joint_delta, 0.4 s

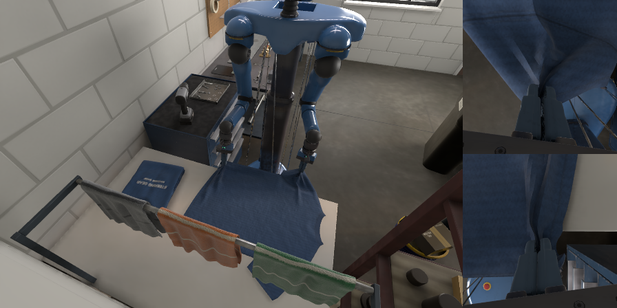R joints 1 -25 123 5 -75 168, 371 -205 857, 39 7 -92, 17 -98 0, 5. L joints 13 -35 132 5 -84 157, 272 239 866, 23 -4 -97, -17 -99 0, 7. Torso joints 736. Base. Camera 1180 174 1902, -63 -26 -74, -36 93 -2

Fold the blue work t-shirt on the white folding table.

R500501502500496500497 L500500504502501500501 B500500500
